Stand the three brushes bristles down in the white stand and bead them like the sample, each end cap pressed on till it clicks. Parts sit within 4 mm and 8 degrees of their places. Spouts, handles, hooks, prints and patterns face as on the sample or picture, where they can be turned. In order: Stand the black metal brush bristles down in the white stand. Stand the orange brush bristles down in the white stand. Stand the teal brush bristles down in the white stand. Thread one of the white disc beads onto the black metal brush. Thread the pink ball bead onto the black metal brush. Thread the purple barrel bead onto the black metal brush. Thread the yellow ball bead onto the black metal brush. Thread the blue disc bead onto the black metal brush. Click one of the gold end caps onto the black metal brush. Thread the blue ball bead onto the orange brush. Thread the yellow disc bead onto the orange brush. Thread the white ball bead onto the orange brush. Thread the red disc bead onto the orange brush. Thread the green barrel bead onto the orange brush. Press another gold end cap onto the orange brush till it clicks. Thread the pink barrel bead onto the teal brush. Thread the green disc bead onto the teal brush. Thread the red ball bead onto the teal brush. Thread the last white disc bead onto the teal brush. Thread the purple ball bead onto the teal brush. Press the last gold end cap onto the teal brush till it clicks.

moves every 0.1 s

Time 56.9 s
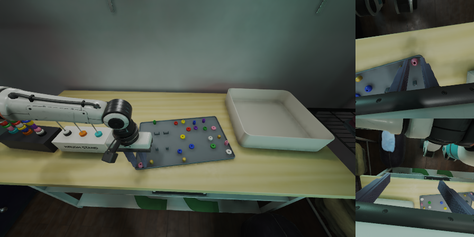C544 R575541255500600500401500512128e633510223 L465623311500600500400500504030e395534295

hold
hold
L500500500500500500470
hold
hold
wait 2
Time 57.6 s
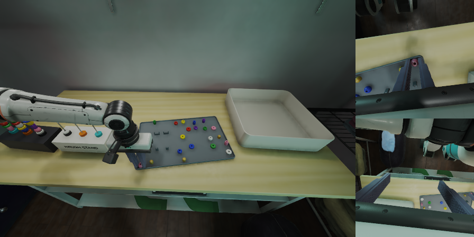C544 R575541255500600500401500512128e633510223 L465624311500600500400500504020e395534295

hold
hold
hold
L500492500
L498481501
L490469503
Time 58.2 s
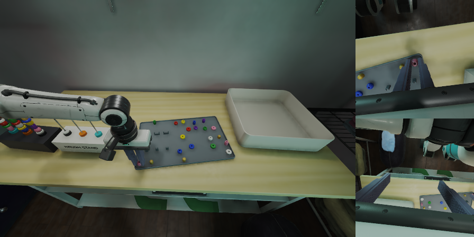C544 R575541255500600500401500512128e633510223 L464618312500600500400500504018e394532294

L480462507
L468465512e478485477
L458471515
L454474516
L454475516
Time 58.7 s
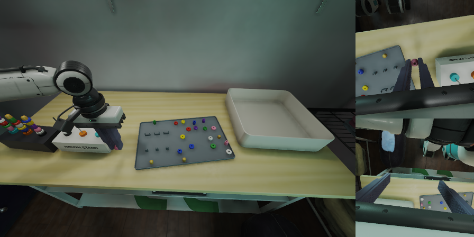C544 R575541255500600500401500512128e633510223 L444600319501600500400501504018e381527281

L454475516
L454475516
L454475516
L454475516e493496486
L454475516
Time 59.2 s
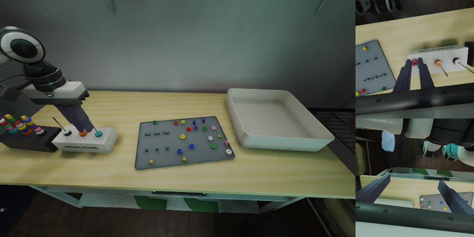C544 R575541255500600500401500512128e633510223 L419586328501600500400501504018e373527269

L454476517
L453479517
L452481517
L452485517
L454489517
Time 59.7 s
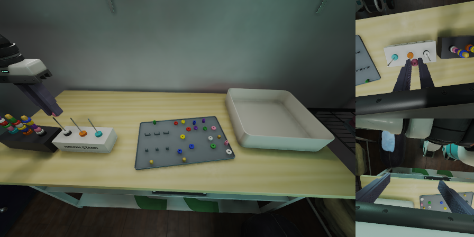C544 R575541255500600500401500512128e633510223 L393576337501600500400501504018e372527267

L464494514
L477498509e502496502
L489500504
L497500501
L500501501500500501500
